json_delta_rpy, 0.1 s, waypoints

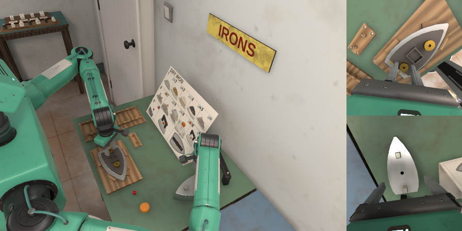R 637 -219 71, 1 0 -100, 12 99 1, 110. L 367 120 50, 1 2 -100, -83 -56 -2, 33. Base. Camera 201 -642 936, 41 62 -67, 85 -52 4

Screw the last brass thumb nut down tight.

{"right": {"position": {"x": -0.3, "y": 0.1, "z": -0.6}}, "left": {"position": {"x": 0.0, "y": -0.4, "z": -0.1}, "rotation": {"roll": -0.7, "pitch": -0.1, "yaw": 29.6}}, "base": {"forward": 0.3, "left": 0.4, "turn_left": 0.0}}
